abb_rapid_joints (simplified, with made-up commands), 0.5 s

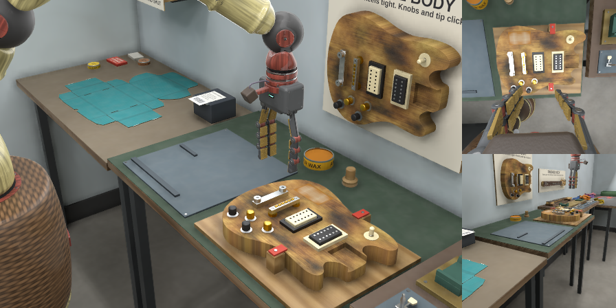R joints 24 35 2 87 0 56 -32, 642 -269 1081, 0 0 -100, 15 -99 0, 74. Torso joints 293. Base. Camera 60 -1233 1695, 38 79 -47, 90 -44 -2
MoveAbsJ [23.8,35.1,2.0,87.1,0.1,55.6,-32.5], v10, fine, tool0;
g_MoveTo 74.0;
Set_torso [292.5];
Set_base [0.0,0.0,0.0];

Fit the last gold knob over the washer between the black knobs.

MoveAbsJ [23.8,35.2,2.0,87.0,0.1,55.8,-32.5], v10, fine, tool0;
g_MoveTo 131.7;
Set_base [0.2,0.0,0.0];
